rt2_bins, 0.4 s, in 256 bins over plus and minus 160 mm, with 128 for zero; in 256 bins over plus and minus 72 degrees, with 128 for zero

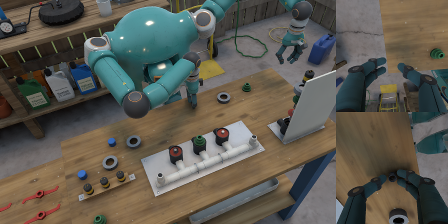R 251 95 872, 0 1 -100, -97 26 0, 22, tips 0 -21 146, 12 19 146, -12 19 147. L 282 552 969, 0 -1 -100, -13 -99 1, 24, tips 0 21 145, 12 -20 146, -12 -20 146. Base. Camera 1012 -249 1725, -65 19 -73, 37 93 -9

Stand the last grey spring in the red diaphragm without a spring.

0 128 128 126 128 128 128 221 128 133 128 128 124 128 128 124 128 128 128 128 128 128 128 206 128 128 128 128 128 128 128 128 128 128 128 128
